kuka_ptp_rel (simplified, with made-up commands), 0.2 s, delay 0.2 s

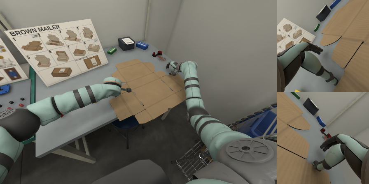R joints 40 33 28 69 52 -65 -5, 653 -513 820, 34 -3 -94, 94 -8 34, 42, tips 12 10 102, 18 65 105, 4 65 105. L joints 83 17 -73 78 50 -88 107, 597 -79 818, 19 -1 -98, -98 9 -19, 81, tips 12 11 103, 18 -89 104, 3 -90 105. Torso joints 183. Base. Head -22 40. Camera 176 -32 1295, 57 -29 -77, -37 -93 8

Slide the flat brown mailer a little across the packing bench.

R: GRIP(41.1)
R: SET_thumb({thumb_x 0.4, thumb_y 3.1, thumb_z 0.8})
L: SET_thumb({thumb_x 2.0, thumb_y -0.6, thumb_z 0.7})
